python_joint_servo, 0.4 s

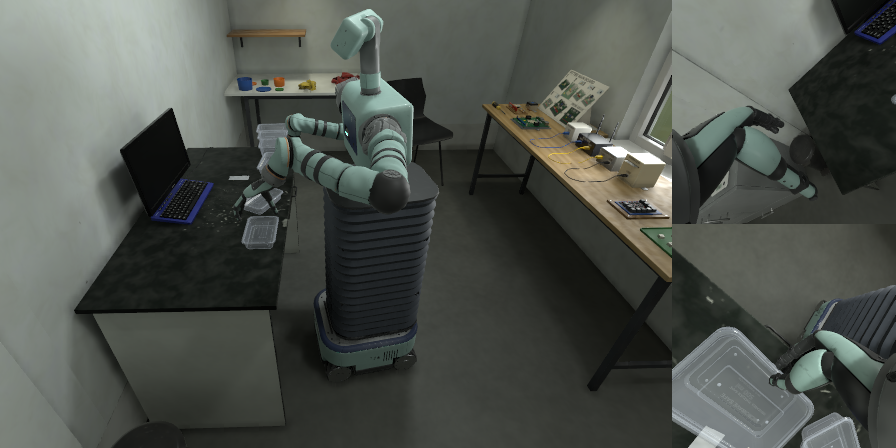R joints -18 34 21 122 79 -117 -127, 286 -472 83, 71 -19 -68, -65 19 -74, 3, tips 12 31 105, 18 46 106, 3 47 105. L joints 38 90 -26 133 89 -84 83, 419 301 303, 0 0 -100, -100 0 0, 81, tips 13 10 103, 18 -89 104, 3 -90 105. Torso joints 281. Base. Camera 388 1199 881, -17 -80 -57, -98 20 0
right.servo_j([-0.321, 0.601, 0.372, 2.136, 1.386, -2.040, -2.222])
right.gripper.move(0.003)
right.move_thumb(0.012, 0.031, 0.105)
right.move_index(0.018, 0.046, 0.106)
right.move_middle(0.003, 0.047, 0.105)
left.servo_j([0.662, 1.577, -0.455, 2.330, 1.552, -1.464, 1.453])
left.gripper.move(0.081)
left.move_thumb(0.013, 0.010, 0.103)
left.move_index(0.018, -0.089, 0.104)
left.move_middle(0.003, -0.090, 0.105)
torso.move(0.281)
base.move(0.000, 0.000, 0.000)

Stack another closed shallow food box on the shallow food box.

right.servo_j([-0.302, 0.855, 0.479, 2.153, 1.688, -2.179, -1.767])
right.gripper.move(0.000)
right.move_thumb(0.014, 0.046, 0.100)
right.move_index(0.017, 0.036, 0.102)
right.move_middle(0.003, 0.043, 0.103)
left.servo_j([0.663, 1.578, -0.454, 2.330, 1.554, -1.464, 1.453])
left.move_middle(0.003, -0.089, 0.105)
